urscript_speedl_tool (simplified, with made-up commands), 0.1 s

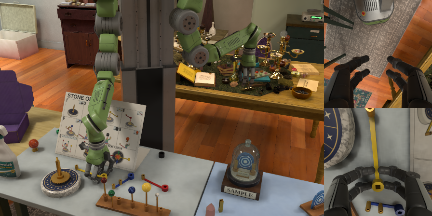R -243 848 1032, 0 100 0, 49 0 87, 4, tips 18 -13 130, 18 8 130, -18 18 130, -18 -19 130. L 426 653 1547, 0 100 0, -2 0 100, 40, tips 18 28 147, 18 -28 147, -18 -28 147, -18 28 146. Base. Camera 847, 0 46 89, 100 0 0

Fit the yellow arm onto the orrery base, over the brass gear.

right: speedl(in_tool([0.002, -0.004, -0.059, 0.00, 0.00, 0.13]), a=5)
right: rq_move(255)
right: set_thumb([0.000, 0.011, 0.000])
right: set_index([0.000, -0.010, -0.008])
right: set_middle([0.000, -0.010, -0.005])
right: set_ring([0.000, 0.014, -0.004])
left: speedl(in_tool([0.000, 0.000, 0.000, 0.00, 0.00, 0.00]), a=5)
left: rq_move(174)
left: set_thumb([0.000, 0.000, 0.000])
left: set_index([0.000, 0.000, 0.000])
left: set_middle([0.000, 0.000, 0.000])
left: set_ring([0.000, 0.000, 0.000])
set_base([0.000, 0.000, 0.00])
